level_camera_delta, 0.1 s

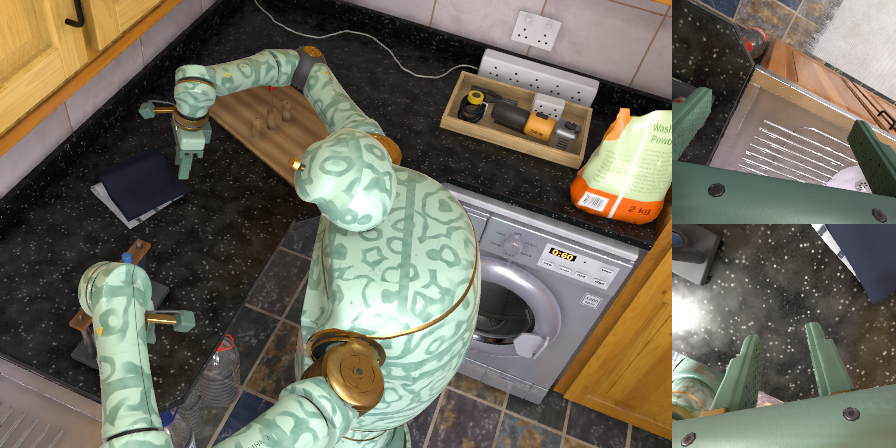R -240 1021 1046, -19 98 -6, -30 0 95, 35. L -227 960 526, 0 100 0, -13 0 -99, 110. Base. Camera 1256, 7 75 66, 100 -9 0

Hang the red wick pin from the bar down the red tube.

R520498549500500501503 L500500500500500500500 B500500500
